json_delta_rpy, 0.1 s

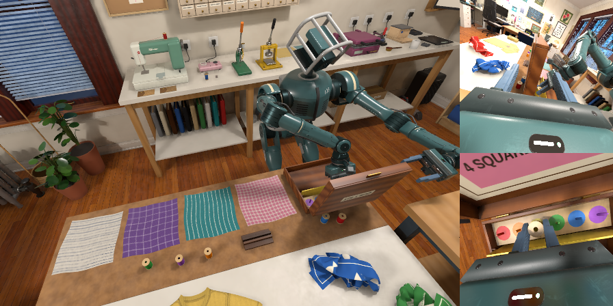R 533 -61 71, 43 0 -90, 0 -100 -1, 27. L 626 112 244, -2 -100 0, -98 2 18, 69. Base. Camera 977 -615 864, -71 13 -69, 24 97 -6

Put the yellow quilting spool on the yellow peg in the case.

{"right": {"position": {"x": 0.0, "y": 0.0, "z": -2.3}, "grip": 0.20}}
